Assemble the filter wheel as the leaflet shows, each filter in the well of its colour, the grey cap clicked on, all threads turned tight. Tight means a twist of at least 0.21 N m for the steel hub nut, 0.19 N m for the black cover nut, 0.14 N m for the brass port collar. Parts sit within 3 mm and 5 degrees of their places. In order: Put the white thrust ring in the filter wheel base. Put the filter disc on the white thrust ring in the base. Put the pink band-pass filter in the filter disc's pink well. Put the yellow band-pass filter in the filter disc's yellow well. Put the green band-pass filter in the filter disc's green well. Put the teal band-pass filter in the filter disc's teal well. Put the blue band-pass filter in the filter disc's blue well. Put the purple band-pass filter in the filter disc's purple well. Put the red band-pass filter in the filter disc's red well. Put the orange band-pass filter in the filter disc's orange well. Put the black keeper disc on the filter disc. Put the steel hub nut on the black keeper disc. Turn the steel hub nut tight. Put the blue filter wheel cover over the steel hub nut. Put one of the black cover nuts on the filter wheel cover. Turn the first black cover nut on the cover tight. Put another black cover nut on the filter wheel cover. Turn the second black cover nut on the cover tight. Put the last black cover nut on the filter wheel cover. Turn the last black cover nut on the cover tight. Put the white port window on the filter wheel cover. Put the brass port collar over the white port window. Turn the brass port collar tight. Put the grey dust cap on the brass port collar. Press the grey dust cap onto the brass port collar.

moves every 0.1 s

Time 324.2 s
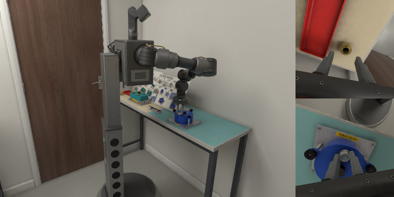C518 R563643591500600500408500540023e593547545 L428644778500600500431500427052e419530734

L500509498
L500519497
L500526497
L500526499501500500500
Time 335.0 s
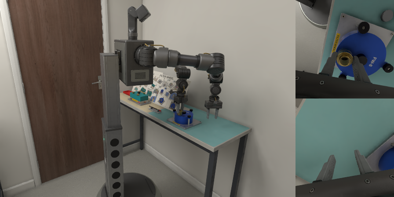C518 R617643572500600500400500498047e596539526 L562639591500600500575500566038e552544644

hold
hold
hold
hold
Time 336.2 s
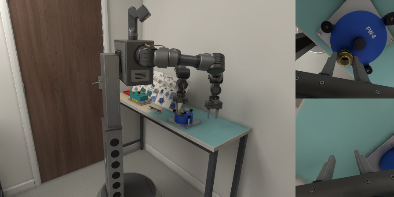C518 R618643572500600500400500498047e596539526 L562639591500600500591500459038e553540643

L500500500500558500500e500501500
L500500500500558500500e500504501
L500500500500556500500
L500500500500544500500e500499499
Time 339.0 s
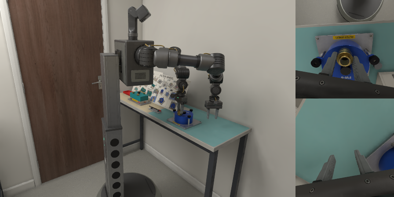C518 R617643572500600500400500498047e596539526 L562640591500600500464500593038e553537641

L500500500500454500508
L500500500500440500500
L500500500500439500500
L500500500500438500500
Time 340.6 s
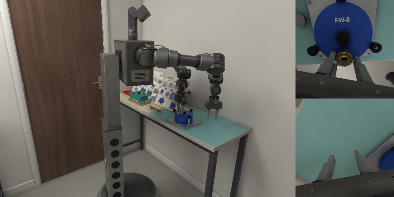C518 R617643572500600500400500498047e596539526 L563640591500600500544500410046e552547646

L499500500500439500500e500501499
L500500500500438500500e500499500
L500500500500439500500e500499500
L500500500500439500500e500499500
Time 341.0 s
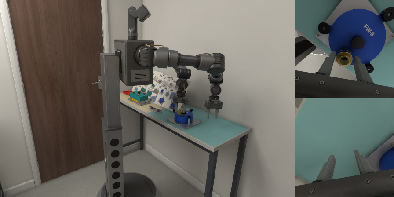C518 R617643572500600500400500498047e596539526 L563640591500600500596500471046e552547646

L499500500500439501500e500500499
L500500500500439501500e500500499
L500500500500438500500e500500500
L499500500500439500500e500501500
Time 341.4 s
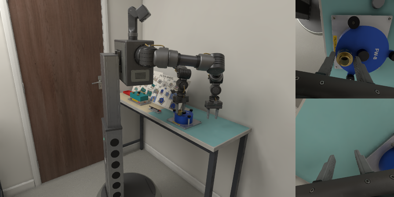C518 R617643572500600500400500498047e596539526 L563640591500600500587500550046e552547645

L499499500500438500500e500500501
L500499501500439500500e500501500
L500500501500446500481
L500500500500484500500
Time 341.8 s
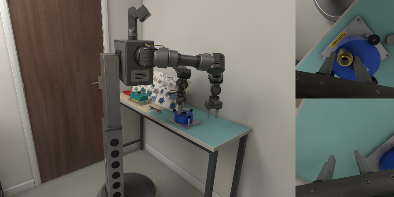C518 R617643572500600500400500498047e596539526 L563639591500600500530500595038e551548646

L500501500500527500500
L500501500500555500500e503483494
L500501500500562500500
L500501500500562500500
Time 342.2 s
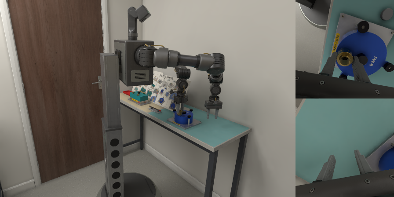C518 R617643572500600500400500498047e596539526 L563640591500600500583500556038e552544644

L500501500500563500500e501490495
L500501500500562500500e500495497
L500501500500563500500e500500498
L500501500500562500500e500500499
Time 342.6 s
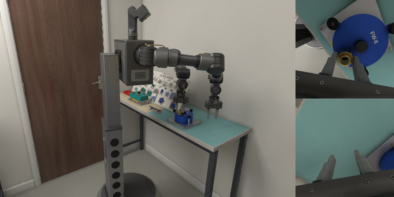C518 R617643572500600500400500498047e596539527 L562640591500600500597500476038e552541643

L500501500500562500500e500501500
L500501500500562500500
L500501500500561500500e500500499
L500501500500562500500e500503500
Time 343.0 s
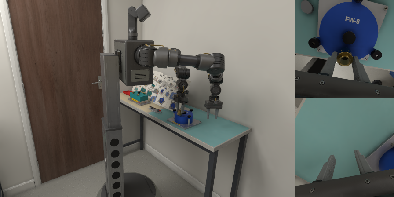C518 R617643572500600500400500498047e596539526 L562640591500600500549500413038e553540643

L500501500500563500500e500503500
L501501500500563500500e500502499
L501501500500562500500e500501499
L501501500500562500500e499502502
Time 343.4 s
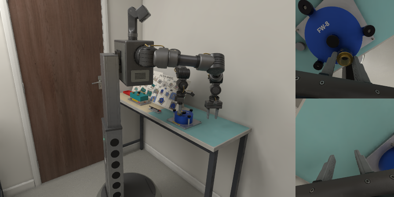C518 R617643572500600500400500498047e596539526 L562640591500600500468500405038e552541643

L501501500500562500500e499502502
L501501499499562500500e500500500
L500501499499560500500e500502502
L500501499500547500500
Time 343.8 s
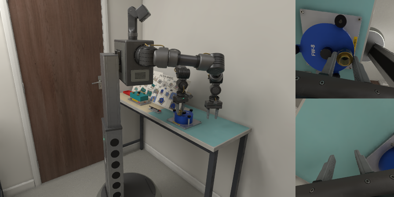C518 R617643572500600500400500498047e596539526 L562640591500600500409500457038e552541643

L500501499500532500500
L500501499500523500500e500498499
L500501499499521500500e500504502
L500501499499521500500e500507502
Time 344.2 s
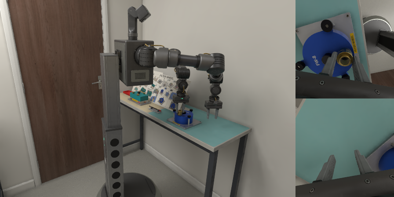C518 R617643572500600500400500498047e596539526 L562640591500600500401500489038e553541643

L500501499500523500500
L500501499500535500500e500498498
L500501499500550500500e500499498
L500501499500560500500e499502502
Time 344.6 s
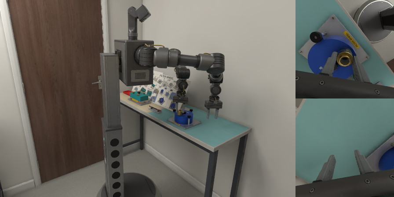C518 R617643572500600500400500498047e596539526 L563640591500600501409500540038e552541643

L500501499500561500500
L500501499500562500500e500493497
L500501499500558500500
L500501499500539500500
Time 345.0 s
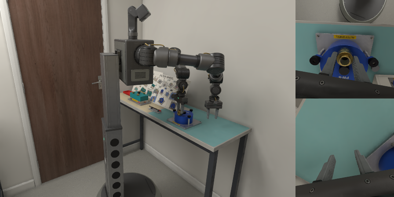C518 R617643572500600500400500498047e596539527 L563640591500600500464500593038e553538642

L500501499500518500500
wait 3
L500500500500500500500
hold
hold
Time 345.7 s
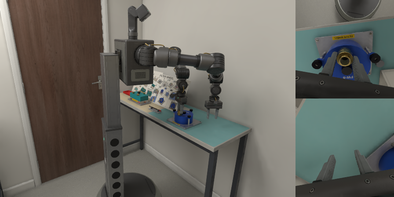C518 R617643572500600500400500498047e596539527 L563640591500600500472500596038e553537641

hold
L500500500500476500510
L500501499500453500508
L500501499500440500500
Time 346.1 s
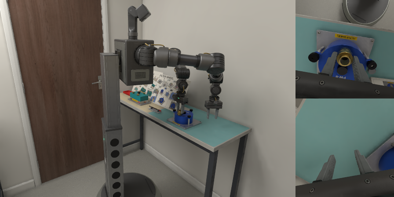C518 R617643572500600500400500498047e596539527 L563640591500600500438500579044e553539642

L500501499499438500500
L499501500500437500500
L500500501500438500500
L499500501500438500500e498511504
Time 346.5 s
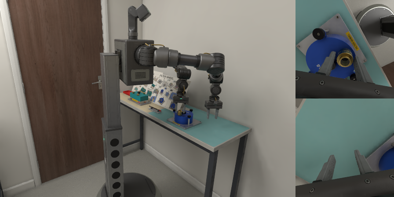C518 R617643572500600500400500498047e596539527 L563640591500600500400500507046e552546645

L500500500500438500500e499506502
L500500500500438500500e500500500
L500500500500438500500e500502500
L500499500500439500500e500499501
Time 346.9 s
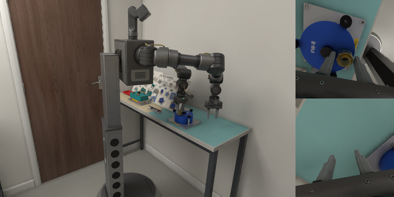C518 R617643572500600500400500498047e596539527 L563640591500600500427500431046e551548645

L499500500500438500500e500501499
L500500500500438500500e500498500
L499500500500438500500e500501499
L500500500500438500500e500500500
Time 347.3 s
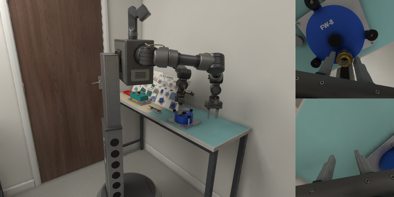C518 R617643572500600500400500498047e596539527 L563640591500600500502500400046e551548645

L500500500500438500500e500501500
L500500500500438500500e500499500
L500500500500438500500e500499500
L500500500500438500500e500500499
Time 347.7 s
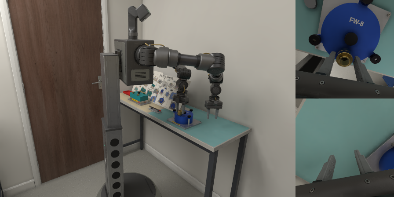C518 R617643572500600500400500498047e596539527 L563640591500600500575500433046e551548646

L500500500500437500500e500500499
L499499500500438500500e500501500
L499499500500439500500e500499500
L499500500500438501500e500501500
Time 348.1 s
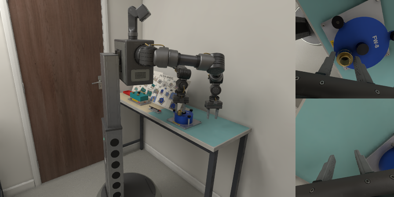C518 R617643572500600500400500498047e596539527 L563640591500600500599500510046e551548646

L500500500500438501500e500498500
L500500500500437500500e500500500
L500499500500438500500e500499501
L500500500500439500500e499504502
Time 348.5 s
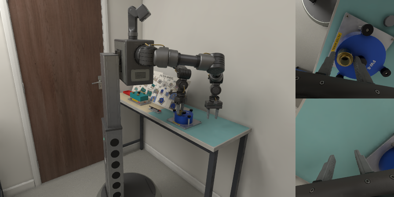C518 R617643572500600500400500498047e596539527 L563640591500600500559500580046e551548645

L500500500500446500481
L500501500500483500500
L499500501500527500500
L499500500500555500500e503484496
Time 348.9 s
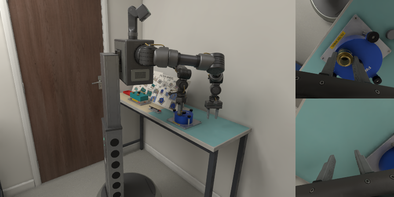C518 R617643572500600500400500498047e596539527 L563640591500600500553500585037e551549646

L500500500500562500500
L500500500500563500500
L500500500500559500500
L500500500500546500500
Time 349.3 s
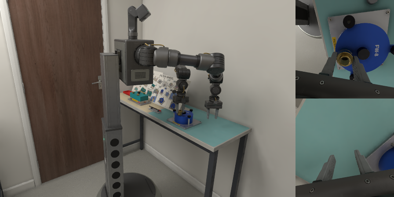C518 R617643572500600500400500498047e596539527 L563640591500600500598500520037e552542644

L500500500500532500500e500498500
L500500500500523500500
L500500500500521500500
L500500500500520500500
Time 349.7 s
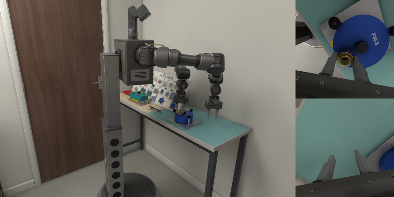C518 R617643572500600500400500498047e596539527 L562640591500600500599500488037e552541643

L500500500500523500500e500501500
L500500500500536500500e500501500
L500500500500550500500e500502501
L500500500500559500500
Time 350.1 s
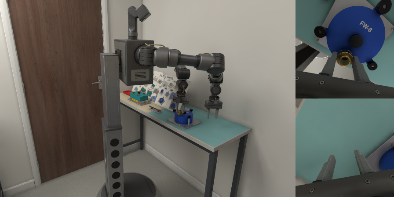C518 R617643572500600500400500498047e596539527 L562640591500600500580500440037e552541643

L500500500500561500500e500499500
L501500500500563500500e500500500
L501500500500560500500e499503503
L501500500500547500500
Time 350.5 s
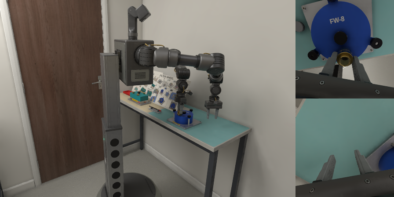C518 R617643572500600500400500498047e596539526 L562640591500600500512500401037e552541643

L501500500500532500500
L501499500500523500500e500500501
L501499500500521500500e500505502
L501499500500520500500
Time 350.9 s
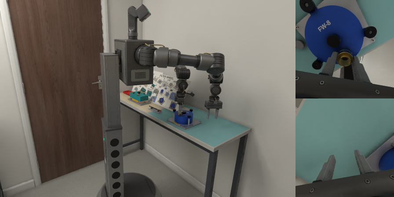C518 R617643572500600500400500498047e596539527 L562640591499600500479500402037e552541643

L501499500500523500500
L501499499500536500500e500499499
L501499499500550500500e499500502
L501499499499559500500e500501501
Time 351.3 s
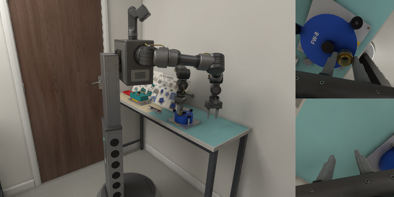C518 R617643572500600500400500498047e596539526 L562640591499600501433500426037e552541643

L501499499499562500500e500500501
L500499499499562500500e500499502
L500499499499562500500e500501502
L500499499499562500500
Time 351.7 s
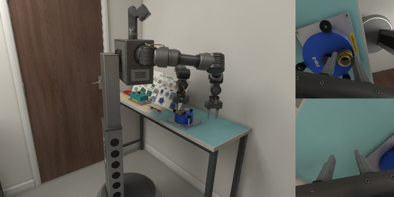C518 R618643572500600500400500498047e596539527 L562640591500600501400500499037e552541643

L500499499499562500500e501499499
L500499499500562500500e500499500
L500499499500563500500e500502500
L500499499500562500500
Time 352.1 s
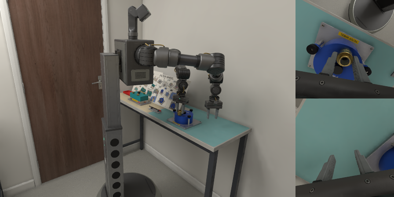C518 R618643572500600500400500498047e596539527 L563640591500600500432500573037e552541643

L500499499500559500500
L500499499500539500500
L499499499500517500500
hold
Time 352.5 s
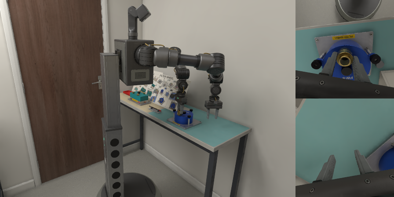C518 R617643572500600500400500498047e596539527 L563640591500600500471500596037e553537641

hold
hold
L499499499500478500510
L499499499500457500508
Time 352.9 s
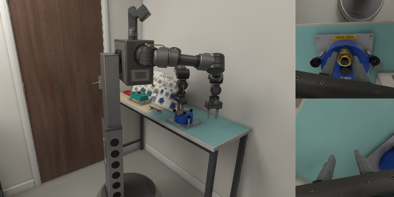C518 R618643572500600500400500498047e596539527 L563640591500600500455500589041e553538641

L500499499500444500500
L500500501500442500500
L500500501500441500500
L500500501500441500500
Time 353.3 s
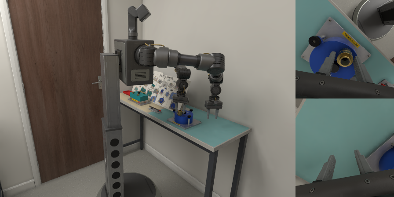C518 R617643572500600500400500498047e596539527 L563640591500600500405500533045e552544644

L500500501500442500500
L500500500500443500500e498508504
L499500500500443500500e499504502
L500500500500442500500e500499500
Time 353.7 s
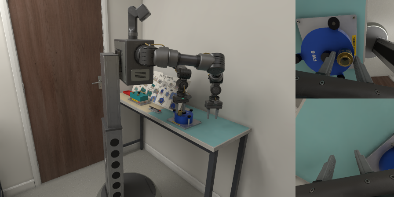C518 R617643572500600500400500498047e596539527 L563640591500600500409500458045e551548646

L499501500500442500500e500501500
L500500500500441500500e501497498
L500500500500442500500
L500499500500442500500e500500500
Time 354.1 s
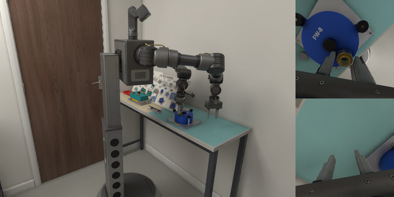C518 R617643572500600500400500498047e596539527 L563640591500600500466500406045e551548646

L500500500500442500500e500500500
L500500500500443500500e501496497
L499500500500443500500e501496497
L500499500500442500500e500499499
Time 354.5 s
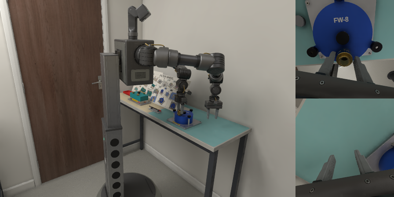C518 R617643572500600500400500498047e596539527 L563640591500600500541500409045e551547645

L500500500500442500500e500500500
L500500501500449500481e500500500
L499500501500485500500
L500499500500525500500
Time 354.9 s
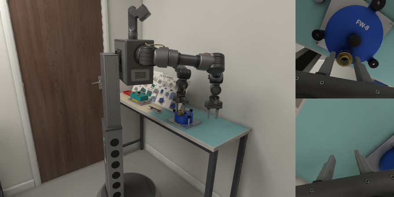C518 R618643572500600500400500498047e596539527 L563640591500600500576500435039e551547645

L500500499500551500500
L500500499500558500500e503481491
L500499499500559500500e502487494
L500499500500558500500e501493497
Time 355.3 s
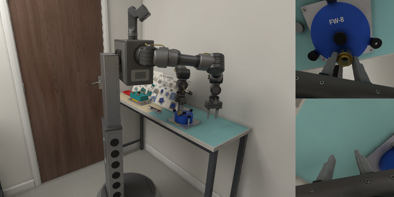C518 R617643572500600500400500498047e596539527 L563640591500600500510500400038e552541643

L500499500500558500500e500501500
L500499500500558500500
L500499500500558500500e500501500
L500499500500558500500e500500500
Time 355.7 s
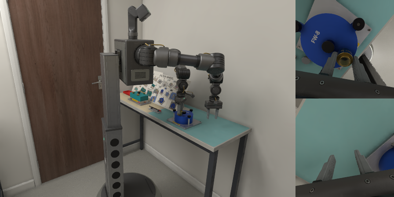C518 R617643572500600500400500498047e596539527 L563640591500600500438500422038e552541643

L500499500500558500500e500503500
L500499500500559500500e500498499
L500499500500558500500e500499500
L500499500500558500500e500500500
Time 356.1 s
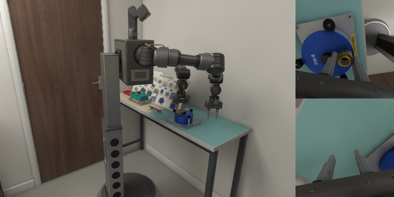C518 R617643572500600500400500498047e596539527 L562640591500600500401500488038e552541643

L500499500500559500500e500500500
L500499500500559500500e500499500
L500499500500558500500e500497500
L500499500500556500500
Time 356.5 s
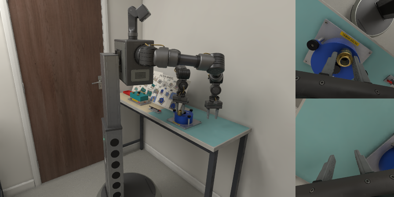C518 R617643572500600500400500498047e596539527 L562640591500600500420499560038e552541643

L500500500500489500500e500500500
hold
hold
hold
